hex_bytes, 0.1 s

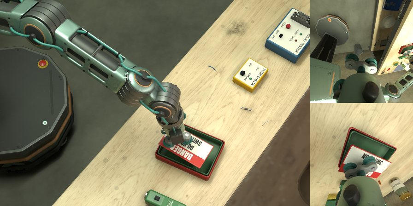R 50 1254 588, 21 97 -14, 96 -18 22, 0. L -219 1016 1185, -6 92 -38, 59 -27 -76, 40. Camera 2211, -1 87 49, 100 1 0

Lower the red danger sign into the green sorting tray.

81180D8317F98177A4FFF800800800800800800000
